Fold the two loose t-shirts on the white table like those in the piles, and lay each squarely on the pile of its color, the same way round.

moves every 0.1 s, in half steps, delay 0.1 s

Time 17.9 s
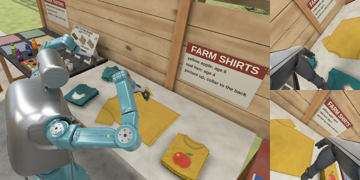C537 R507666447500600500585500552096t515488623i521606624m504606625e497646367 L423662531500600500415500448096t515512623i521394624m504394625e348646557

hold
B499497502
B497489506
B494478512
B492467518
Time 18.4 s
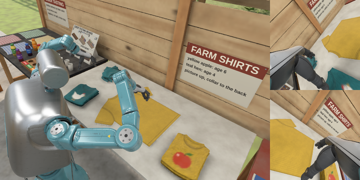C537 R508666446500600500584500553096t515488623i521606624m504606625e498646366 L422663529500600500415500447096t515512623i521394624m504394625e347646555

B489457523
B487449527
B486443530
B486439532
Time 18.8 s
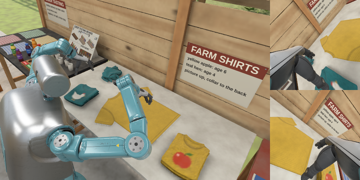C537 R512666437500600500580500560096t515488623i521606624m504606625e507645357 L420662513500600500420500440096t515512623i521394624m504394625e344646536

B485437534
B485437534
B486439533
B487443531
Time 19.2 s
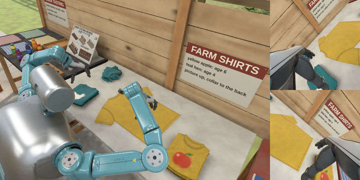C537 R519666424500600500574500567096t515488623i521606624m504606625e522645345 L419662491500600500426500433096t515512623i521394624m504394625e341646506

B488449528
B489456523
B491465518
B494476513
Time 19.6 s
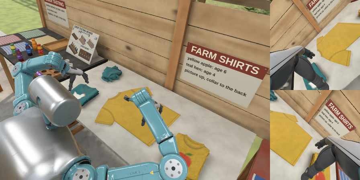C537 R524666416500600500569500573096t515488623i521606624m504606625e535646336 L421662475500600500431500427096t515512623i521394624m504394625e342646481

B497487508
hold
hold
hold
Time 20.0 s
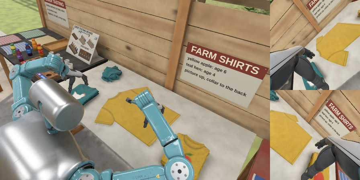C537 R527666414500600500567500575096t515488623i521606624m504606625e540646334 L421662470500600500433500425096t515512623i521394624m504394625e342646474

hold
hold
R500508502t500501500i500499500 L506510500t500498500i500501500m500501500
R500518504t500507502i500495501m500497500 L510520499t500490503i500506502m500503501
R502526506t500501501i500499501m500498500 L516528497t500496501i500504501m500505500
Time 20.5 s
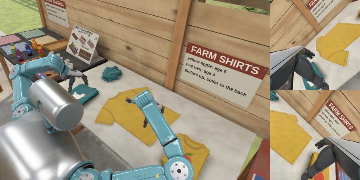C537 R526667414500600500567500575096t515488623i521605624m504606625e539646334 L421663470500600500433500426096t515511623i521395624m504394625e342646474

R503530508t500505501i500496501m500495500 L518532497t500491502i500507502m500502500
R503536508m500495500 L520536497t500500499i500501500
R503538508t500505500i500494500m500495500 L522540497t500498500i500499499m500504500
R501542510t500503500i500496500m500495500 L526544496i500496498
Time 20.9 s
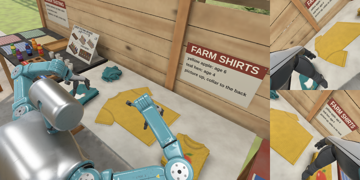C537 R527673415500600500567500574093t515493624i521600625m504601625e540649334 L425670470500600500433500425088t515504625i521404627m504397626e344648475

R503544510i500496500m500495500 L526548496t500499500i500499498m500504500
R503548512i500497500m500496500 L528550496i500501498m500505500
R503548510t500495499i500495500m500495500 L530552496t500498499i500505498
R503550512t500503500i500495500m500497500 L530552496t500499499i500501499m500505500
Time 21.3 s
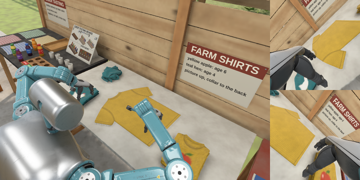C537 R527682418500600500567500574083t515497625i521595626m504595625e541653335 L431680469500600500433500425084t515503625i521405626m504403625e348650477

R503552512t500501500i500499500 L530554496t500497500i500504500m500505500
R501552512t500508500i500498500m500496500e500518504 L530554496t500496500m500505500e527512510
R503550512t500501500i500498500m500498500e500516504 L532556496t500496500i500505500m500505500e529512510
R503550512t500511501i500490500m500495500e500520504 L530554496t500496500i500504500m500504500
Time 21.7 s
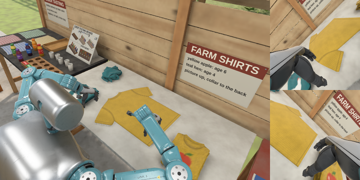C537 R528692420500600500567500574079t515498625i521591626m504593625e541658336 L436690468500600500433500425077t515501625i521409625m504408625e354653480

R503552512t500501499i500496500m500496500 L530554496t500496500i500505500m500505500
R503550512t500506499i500497500m500495500 L530552496
R503548512t500506499i500497500m500495500 L528550496t500496500i500505500m500505500
R503544510t500502500i500498500m500499500 L526548496t500496500
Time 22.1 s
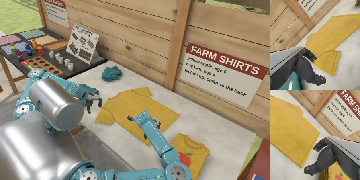C537 R528704423500600500567500574066t515505625i521585626m504586625e541663337 L444703467500600500433500425065t515495625i521415625m504415625e361657482

R501542510t500508500i500492500m500496500 L526546496t500494500i500505500m500505500
R501538510t500501500i500498500m500498500 L524542496t500496500
R503534508t500504500i500495500m500495500 L520536497t500497500i500504500m500505500
R502530506t500504500i500498500m500495500 L518532497t500496500
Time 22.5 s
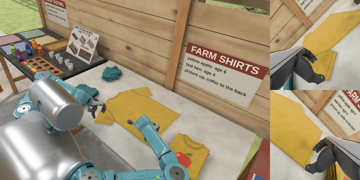C537 R529713425500600500567500574054t515511625i521579626m504582625e541668338 L449712466500600500433500425055t515490625i521420625m504420626e368662483

R500526506i500495500m500495500 L516528497t500496500i500505500m500505500
R500522506t500504500m500495500 L512522497500502500500t500496500
R500516504t500504500e500500502 L508516499t500496500
R500508502500502500500t500502500i500498500m500499500 L504508500t500495500
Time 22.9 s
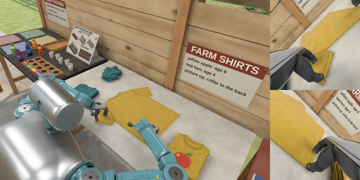C537 R529718426500600500567500574046t516515625i521575626m504577625e540671339 L452718466500600500433500426045t515486625i521425625m504425626e371666484

Rt500509499i500494499m500497499 Lt500495499i500503499m500502499
Rt500502500i500501500m500499500 Lt500489498i500507499m500504499
Ri500502500 L500500500t500499500i500499500m500499500
L500502500
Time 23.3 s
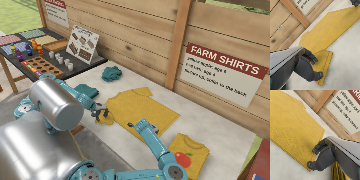C537 R529719427500600500567500574036t516521624i521571625m504574625e540670340 L453719466500600500433500426035t516479624i521429625m504428625e372666484

R500508498 L500508500
R500514498 L500514500
R500518500 L500518500
R500518502 L500518500
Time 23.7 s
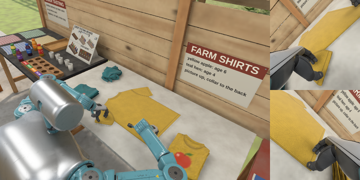C537 R529721426500600500567500574040t515519625i521574625m504574625e540671339 L453721466500600500433500426039t515480624i521426625m504425625e372667484

R500514500 L500514500
R500510500 L500510500
R500510500
Rm500501500 Li501500500
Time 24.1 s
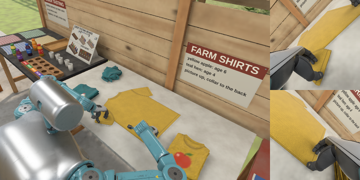C537 R529723426500600500567500574040t515519625i521574625m504574625e540672339 L453723466500600500433500426039t515480624i521426625m504426625e372668483

Lt500501500
R500508500 L500506500
Ri501501500 Lm499500500
R500506500
Rt500500499m499501501 L500506500
Li500499500
Li500499501m500500501
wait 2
Rt500500501m500502501
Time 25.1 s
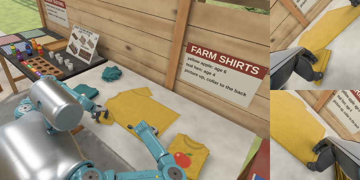C537 R529723427500600500567499574040t515519624i521574625m504574625e540672340 L453723466500600500433500426039t515481624i521426626m504426626e372668483

Li500498500
hold
Rt500502500i500498501m500499501 Lt500498500i500501500m500502500
R502508500t500510498i500494499m500497499 L500506502t500494499i500506499m500503499
R504508502t501521495i499487497m500493498 L502506504t501486498i500511498m500505499
R504506502t503530491i499481495m501489497 L502506504t502475494i499517496m501508498
R504506502t503525491i499483495m501490498 L502506504t503471490i499519494m501511497
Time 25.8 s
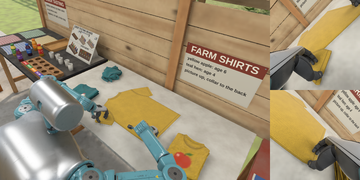C537 R529723427500600500567499574026t515529623i521568624m504571624e540672340 L453723466500600500433500426030t515476624i521431625m504429625e372668483

R504504504t502516494i500487496m500492498 L504506504t502478492i499516495m500510498
R504504504500500500500t501509497i500490498m500495500 L504504504t501489496m500508498
R504504504t500508498i500491498 L504504504t501491497i500508498m500504500
R504506504t500510497i500490497m500496500 L502504504t501491497i500509498m500503500
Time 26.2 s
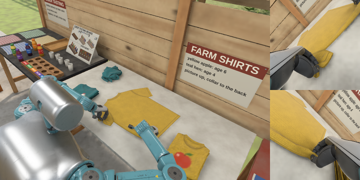C537 R530724427500600500567500574002t517543619i521559623m504561622e540672340 L454724467500600500433500426001t516457619i520443622m504441622e373669483

R504508506t500509497i500491497m500496499 L502506506t501492498
R504508506m500496499 L504506506t501490497i500510497m500503500
R504508506t500509497 L504508506
R504508506t500512495i499488496m500495499 L504506506t501487495i500512496m500504500
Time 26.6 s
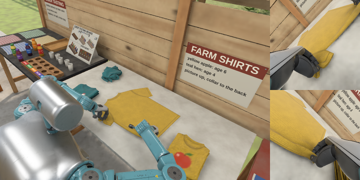C537 R531724428500600501567499574001t517543620i521558623m504559623e540673340 L455724467500600500433500426000t516458621i520444623m504443622e373669483

R504508504t501518492i499485494m500493498 L504506506t502481492i500516494m500505499
R504508504t501519492i499484494 L505506508t502479491i499517493m500505498
R506508504t502520491i499484493m500493497 L504506506t502478490i499518493m500505498
R504508506i498483493 L504508506i499519492
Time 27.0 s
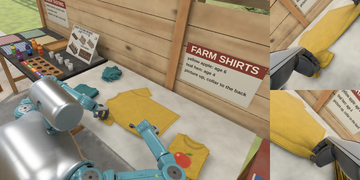C537 R531723429500600501567499574000t517543621i521558624m504557623e540673341 L455723468500600500433500426000t517458621i521444624m504447622e373669483

R504508504t501521490m501492497 L502506504t502478489m500504498
Ri499482493 Lt502479490m500505499
Li492512495
Rt503522490i501481492m500492497 L500506500t503480490i492512494m501506498
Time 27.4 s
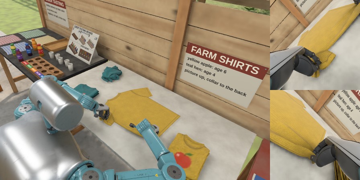C537 R532723430500600501567499574000t516543621i519558624m505557624e540673341 L456724469500600500433500426000t516454620i527450623m504448622e373669483

R500508500 Lt504480490i494515493m501507497
R500508500 Li499519491
Rt502523489i499480492m500491496
hold
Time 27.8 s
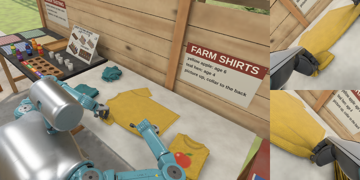C537 R532723430500600501567499574000t517543622i521558625m504556624e540672341 L456723469500600500433500426000t512453620i520447624m503446625e373669483

Lt507480490
Rt501525488m500491496 Li499519491
Rm501491496
hold
Lt507479490m501510496
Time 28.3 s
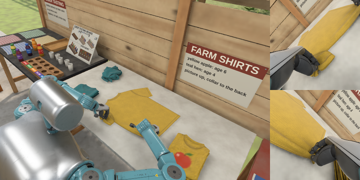C537 R532723430500600501567499574000t515544622i526553624m504555624e540673341 L456723469500600500433500426000t512453620i521448625m503446624e373669483

Rm500490496
Lm501510495
Lt506478489i498520490
Rt504524488
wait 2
R502504500496500502500i493485493 L500498502
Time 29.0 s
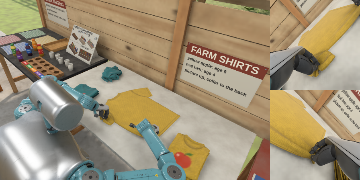C537 R532723430500600501567499574000t515544622i526553624m504555624e540672341 L456723469500600500433501426000t512452621i522448625m503448624e373669483

R502502500494500504500 L502488506498500502500
R502498502494500506500i496483492 L507474510498500502500
R502494502494500506500i502481491 L509464509498500502500
R504492502494500504500t507525488m501489495 L511462509498500502500m502508496
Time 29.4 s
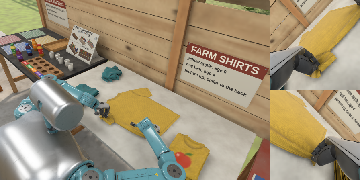C537 R532723430497600497567504574000t512544622i520555625m504556625e540672342 L457720470499600499433499426000t512452621i522448625m503449624e373667484

R502490504494500504500 L511464511496500502500
R502488504494500504500 L513466515
R504490504494500504500m502489495 L515470517498500502500
R506492504494500506500t507525487 L519472521
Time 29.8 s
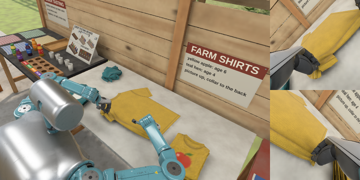C537 R533721430494600493567509574000t512544622i519555625m503556625e539670344 L459712473498600497433496426000t513452621i522448625m504449624e375664484

R506492506494500506500 L522474523498500502500
R504492506494500504500i500480491 L524476524e518482499
R504494506494500504500m500488494 L526478526498500502500
R506494506494500504500 L526482528
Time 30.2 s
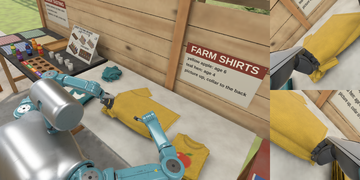C537 R534719431490599489566515573000t514544622i522554625m505556625e539669346 L464707478496600496433495426000t513452621i522448625m504449624e378660484

R507494508494500504500t505526487 L528484530498500500500
R505494508494500504500 L528484532498500500500
R507494508494500504500 L528486532
R506496506494500506500 L530492532498498502500
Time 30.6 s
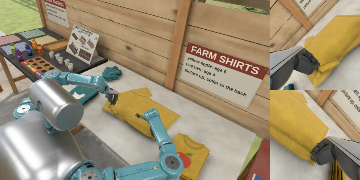C537 R535718433487598485566520572000t514544622i523553625m504555625e538668349 L470703484495600494433493426000t513452621i522448625m504449624e383659483

R506498506494500506500 L530496534
R507500508494500504500 L530498534498500502500
R507500508494500504500 L528502532
R507500508496500504500 L530504532
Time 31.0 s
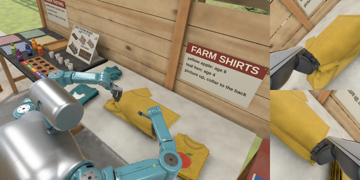C537 R536717434483597481565526572000t514544622i523553625m504555625e537667352 L475702490494600493433490426000t513452621i522448625m504449624e389658483

R507500508496500504500 L530506532500500502500e530496494
R506500506494500504500 L528508530498500502500e532496492
R506500506494500504500 L528508530
R504500506494500504500 L526512528498500500500
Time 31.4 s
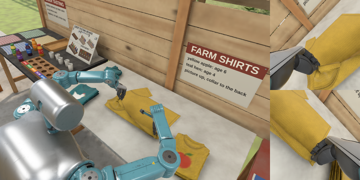C537 R537717435479595477564531570000t514544622i523553625m504555625e536667355 L482703498492599491433488426000t513452621i522449625m504448624e395658481

R504504506494500504500 L524516526
R506504506494500504500 L524520526498500502500
R504504506494500504500 L522522525
R504506506494500504500 L520524523m501510495
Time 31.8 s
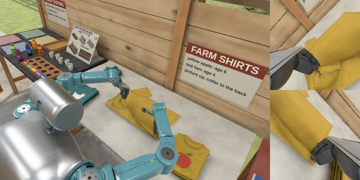C537 R538717436476593473563536569000t514544622i523553625m504555625e535667358 L487706503491599490433487427000t512451621i522450625m504447625e402660479

R504508506494500504500 L517526519500498502500
R504508504494500504500 L515530515498500502500
R502508502496500504500 L513532513498500502500
R502510502496500504500 L509536511
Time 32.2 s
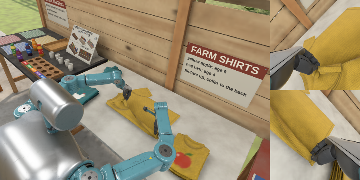C537 R539719437473591469561541567000t514544622i523553625m504555625e533667362 L491713507489599488434484427000t512451621i522450624m504447626e408663477

R502510502494500506500 L509536509498500500500
R502508502494500506500 L507532508
R500506502494500504500 L506522506498500502500
R502504500 L502512504
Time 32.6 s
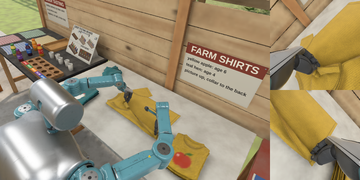C537 R539720437469589466559546566000t514544622i523553625m504555625e532668364 L492720509489599487434483427000t511449620i521452624m504446626e411666475

hold
L500502500i498516492
hold
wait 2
R500500500508500493500m501489495 L500500500504500496500
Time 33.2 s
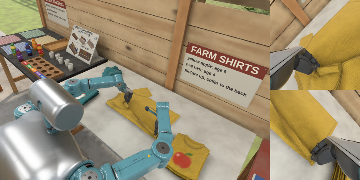C537 R539721437469588465559547565000t514544622i523553625m504555625e531668366 L492721509488598487434482427000t510450620i521452624m504445626e413667474

R500500500515500487500t504518491i497486493m501492496 L500500500509500491500t507488495i499511495m500509495
R500500498519500483500t502503499i498496498m500498499 L500500502511500491500t506503501i500499499m500502497
R500498500519500483500t501493502i498503500m500502500 L500500502509500491500t505512504i500493501m500499499e479496511
R500500500519500483500t501489502i498506500m500505500e516498465 L500500502509500491500t505518504i500488501m500495499
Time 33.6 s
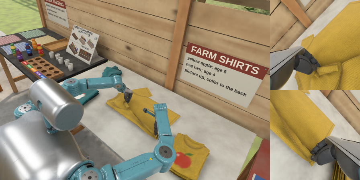C537 R539721437476593473563536569000t514544623i523554625m504555625e534669360 L493721510492599492433489426000t510450620i521452624m504445626e409668476

R500500500519500483500t502491502i498504501m500503500 L502500502509500491500t506518506i500489502m500499500
R500498500519500483500t501492500i499506500m500505500 L502500502509500489500t507526506i500483502m500496499
R500500500519500485500t500497500i500502500m500502500 L502502500509500489500t505514503i500491501m500498500
R500500502519500485500t500496500i501504500m500504500 L500500502511500491500t500505500m500495500
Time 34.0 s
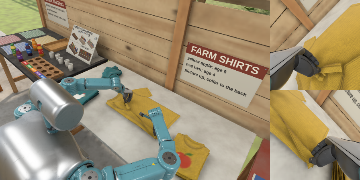C537 R540721438487598485566520572010t515534625i521559626m504559625e537669353 L493721510498600498433497426007t514464624i521442625m504441625e405667478

R500500500519500483500t500498500 L502500502511500491500i500501500
R500502500519500483500t500496500i500504500m500504500 L502500502509500491500t498501499i500499500m500496500
R498502500519500483500t500498500i500502500m500502500 L500502502509500491500t499500499
R498500498519500483500t500496500i500504500m500504500 L500502500511500489500t499502499i500497500m500496500
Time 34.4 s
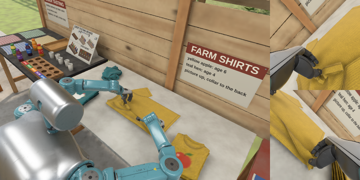C537 R540721439499600499567501574018t515530624i521563625m504563625e538671348 L494721511505600506433508426021t516472625i521436625m504437625e402669479

R498500498519500485500 L500502500509500491500
R500502498511500491500t500498500i500502500 L500500500506500496500t500502500
R502502500504500496500 L500500500502500498500
hold
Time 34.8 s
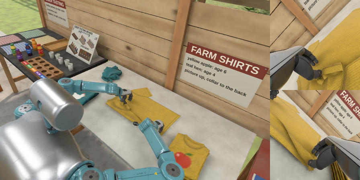C537 R540721439511599513566483573026t515527624i521567625m504567625e539674344 L494721511511598513434517427026t515474624i521433625m504432625e399670480

L500500500t500500501
hold
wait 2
R502500504 L502500504
R504500506 L506500506
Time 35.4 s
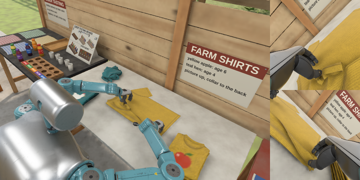C537 R541721439512599513566483573026t515526624i521567625m504567625e539674344 L494721511512598513434518427026t515474625i521433625m504432625e399670480

R509500509 L509502509
R511500511e501494508 L511502511
R511500513e499492510 L511500511t500500499
R511502513 L513500513
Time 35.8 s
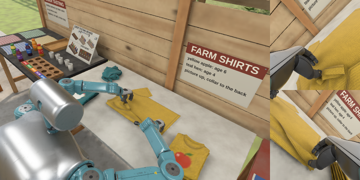C537 R542721440512599513566483573026t515526624i521567625m504567625e539673345 L495721513512598513434518427026t515474625i521433625m504432625e401670479

R511500513 L513500513
R513502513 L511502513
R513500513 L511500513
R511500511 L511500511
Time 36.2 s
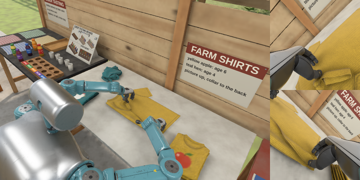C537 R545721443512599512566483573026t515526624i521567625m504567625e538673347 L498721516512598513434517427026t515474624i521433625m504432625e404670478

R507500508 L509500507
R506502506 L504500506
L502500504
L502500502
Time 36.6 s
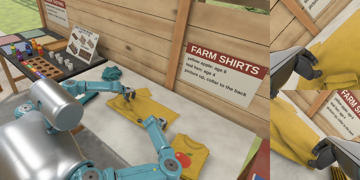C537 R546721445512599513566483573026t515526624i521567625m504567625e538673349 L500721517512598513434518427026t515474624i521433625m504432625e407671477

R500500500
hold
Rt501500500
R498500498 L498496500
R496500494 L496492502
